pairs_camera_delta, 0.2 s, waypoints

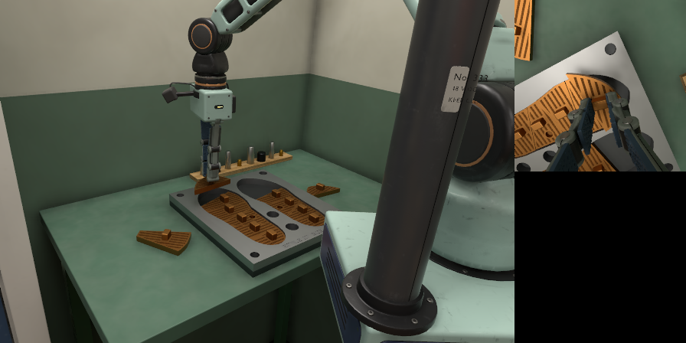R -104 -4 852, -5 92 39, -44 -37 82, 19. Base. Camera 1284, 5 -92 -39

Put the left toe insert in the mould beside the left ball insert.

position x=-2 y=+9 z=+20 rotation rx=+0.9 ry=-9.4 rz=-4.0 grip=-11 | base forward=+0 left=+0 turn_left=+0.0
